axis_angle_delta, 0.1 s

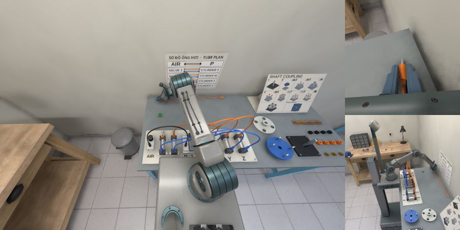R 704 279 17, 17 69 -70, 98 -22 2, 12. Base. Head 0 54. Camera -4 150 760, 58 0 -81, 0 -100 0

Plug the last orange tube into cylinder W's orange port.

position: 0.0 -0.1 0.1; rotation: -0.83 0.19 -0.53 0.2; gripper: 0.0
base: 0.0 0.0 0.0
